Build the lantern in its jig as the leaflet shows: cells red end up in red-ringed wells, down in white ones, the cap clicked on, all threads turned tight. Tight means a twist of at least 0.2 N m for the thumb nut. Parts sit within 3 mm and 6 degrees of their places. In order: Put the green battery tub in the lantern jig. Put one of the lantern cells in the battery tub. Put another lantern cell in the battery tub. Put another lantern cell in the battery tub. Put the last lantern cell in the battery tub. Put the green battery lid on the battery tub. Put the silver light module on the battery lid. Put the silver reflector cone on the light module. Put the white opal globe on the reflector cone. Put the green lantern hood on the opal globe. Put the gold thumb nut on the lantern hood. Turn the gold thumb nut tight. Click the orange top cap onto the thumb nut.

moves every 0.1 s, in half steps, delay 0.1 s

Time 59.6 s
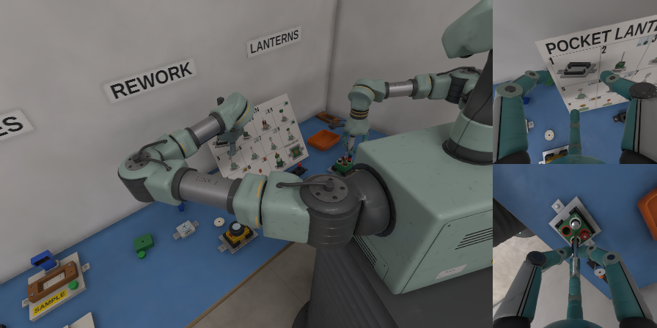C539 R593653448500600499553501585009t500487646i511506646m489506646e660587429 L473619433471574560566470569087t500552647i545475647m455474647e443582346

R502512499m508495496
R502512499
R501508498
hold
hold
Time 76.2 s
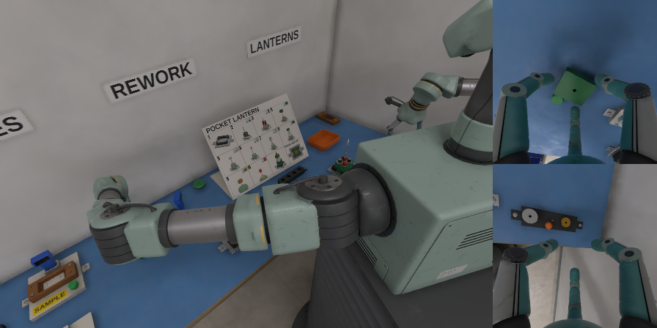C539 R644644466503591542594483529059t500462647i532519647m467519647e702586404 L397673370500600500503500600070t500542647i537478647m462479647e438591317

Lt500495500i496502500m505502500
L502502499500498500500t500495500i496502500m504502500
Lt500494500i495502500m504503500
Lt500494500i496502500m504503500
Lt500500499i496503500m500501500
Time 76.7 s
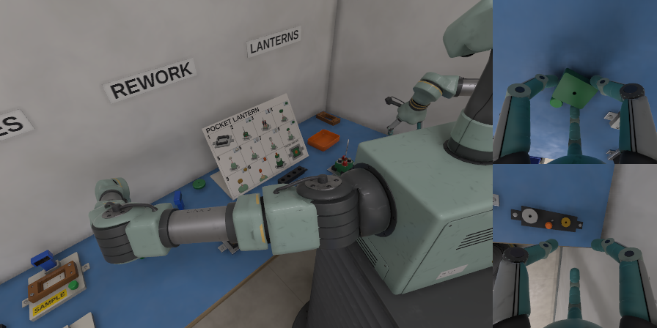C539 R644644466503591542594483529059t500462647i532519647m467519647e702586404 L397674370500600500502500600057t500535647i531482647m468481647e439592317

Lt500497499i497502499m503502499
Lt500492498i492505498m509505498
Lt500487497i488507496m514508496
L502482499t500487496i486508495m515509495
L504456499m514510495
L515424504503500503500
L532398511507500506500
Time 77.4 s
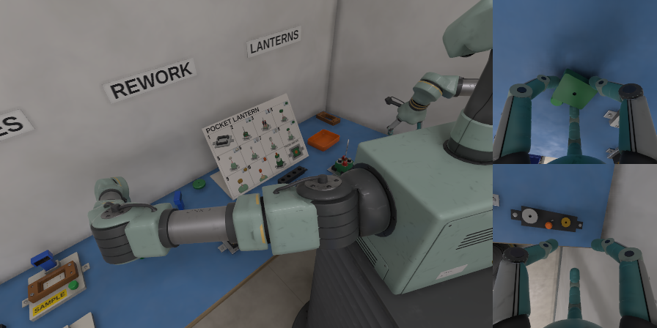C539 R644644466503591542594483529059t500462647i532519647m467519647e702586404 L398673370500600500502500600054t500533646i530483646m469481647e438591317

L559392520511498511500t500489497
L589406532516498517500
L611430542521496520500
L626454548525496523500
L633468552527496524500
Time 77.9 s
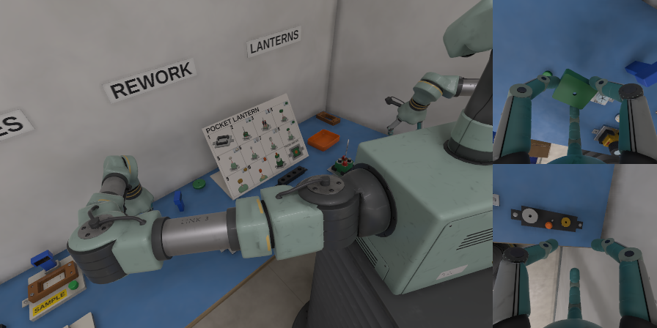C539 R644644466503591542594483529059t500462647i532519647m467519647e702586404 L410654375491599508502492600054t500534646i529483646m469481647e439585304

L637478552527496522500
L637480553528496520500
L635480551526496517500
L635480553523498514500
L635480553522498510500
